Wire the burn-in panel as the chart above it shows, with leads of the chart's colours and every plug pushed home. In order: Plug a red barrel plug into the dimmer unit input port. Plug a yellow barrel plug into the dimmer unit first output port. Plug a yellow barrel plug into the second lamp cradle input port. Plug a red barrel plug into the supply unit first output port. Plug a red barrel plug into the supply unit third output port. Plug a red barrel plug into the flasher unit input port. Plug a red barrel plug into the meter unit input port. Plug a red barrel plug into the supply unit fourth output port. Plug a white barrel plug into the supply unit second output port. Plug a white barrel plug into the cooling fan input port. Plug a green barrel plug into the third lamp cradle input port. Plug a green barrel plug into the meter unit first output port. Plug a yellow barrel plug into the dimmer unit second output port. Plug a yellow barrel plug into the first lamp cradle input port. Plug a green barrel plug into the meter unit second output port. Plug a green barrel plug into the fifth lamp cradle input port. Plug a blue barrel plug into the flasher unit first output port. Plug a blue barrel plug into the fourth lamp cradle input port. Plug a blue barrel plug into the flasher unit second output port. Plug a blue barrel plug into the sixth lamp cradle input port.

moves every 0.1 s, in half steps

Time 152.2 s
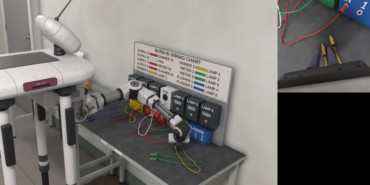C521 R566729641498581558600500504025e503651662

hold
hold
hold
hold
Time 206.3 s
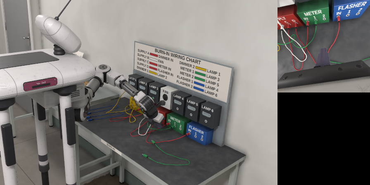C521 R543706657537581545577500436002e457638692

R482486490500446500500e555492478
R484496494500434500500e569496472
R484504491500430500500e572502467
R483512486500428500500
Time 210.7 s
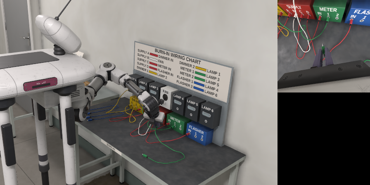C521 R540704658526581552589500454010e462634688

R537524515500562500500e443542533
R555542534500552500500e462538523
R573556556500532500500e491542514
R584558571e516544506
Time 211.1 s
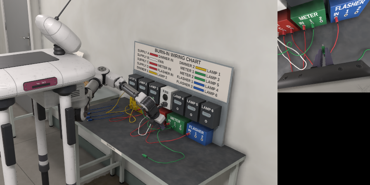C521 R550711664543581539567501426010e455642693

R584554571e533542499
R576544565e536534494
R558530549
R540520536
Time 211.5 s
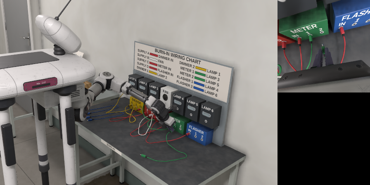C521 R564720677543581539566501425010e461650693

R522512521
hold
R502500501500500500500
hold
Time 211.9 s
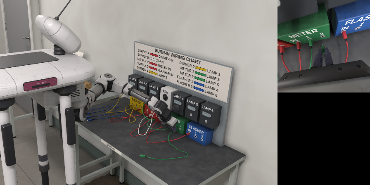C521 R567722679543581539566500425010e463651692

hold
R513498503493500505500
R526496506489500509500
R529498512489498509500
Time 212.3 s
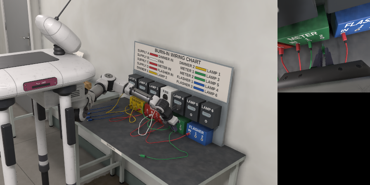C521 R570721680541584536566500425010e464652692

R524500515e521498491
R519500518500500500500
R520498520
R523500519
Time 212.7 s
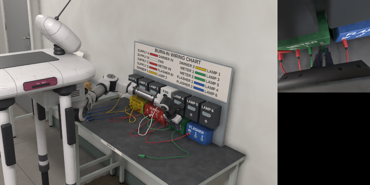C521 R574721683539585534566500425010e468652690

R524500521
R523500519
hold
R511500509
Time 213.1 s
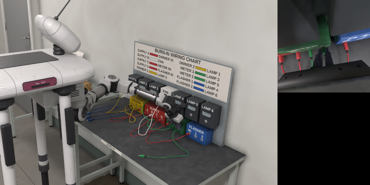C521 R575721685537587533566500425010e469653690

R506500505
hold
R506500505
hold
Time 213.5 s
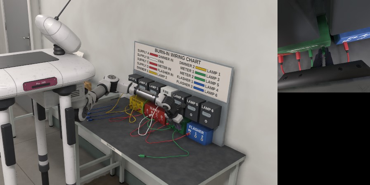C521 R575721685538586534566500425010e469653690

hold
R500502500500500500500
hold
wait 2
R500502500500500500515
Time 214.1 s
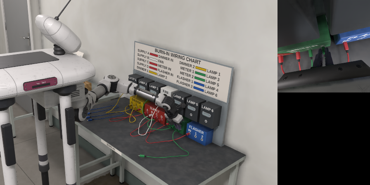C521 R575721685538586534566500425010e469653690

hold
hold
hold
hold
hold
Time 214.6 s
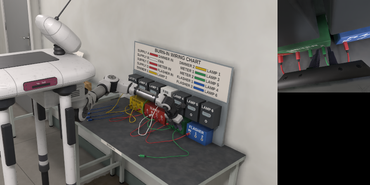C521 R575721684538586534566500425025e469653690

R495492496503500497500
R483476486508500491500
R466460469510500488500
R445448451e460460510
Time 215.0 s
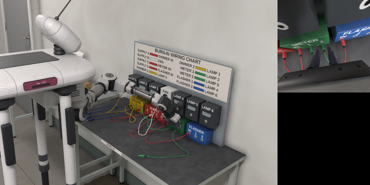C521 R571716680543582538566500425025e465651691

R428444437e457450508
R414444425500500500500e456450505
R411448417500504500500e454454505
R416452411499512502500e459460502
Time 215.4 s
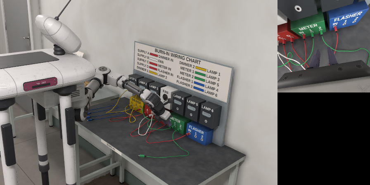C521 R554705665545581538565499424025e456641693

R438462409499526502500e467470501
R479482414499548502500e479492503
R513500419500566500500e490512505
R528510424499574502500e498524506
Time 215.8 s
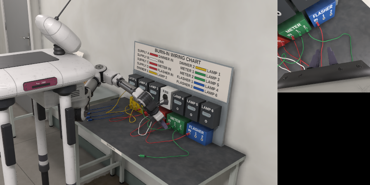C521 R551702648555581520535500406025e451638693

R526512423499576502500e496520507
R519510422498576499500e499520504
R510510422498576499500
R502510423500574500500
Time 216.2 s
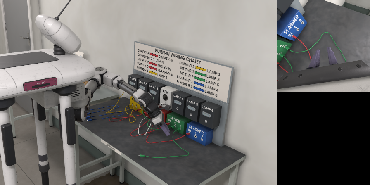C521 R554704633557581490484500401025e451642694

R496510424499574502500
R489510426497576500500e514530502
R483510430498576499500
R476510435498576499500
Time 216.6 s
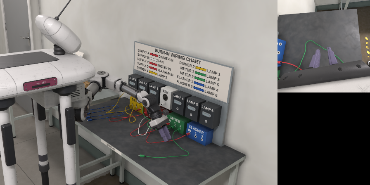C521 R552706618545581463437500422025e454648695

R471510439500574500500
R466510445500574500500e529556496
R460510451500576500500
R457508458500576500500
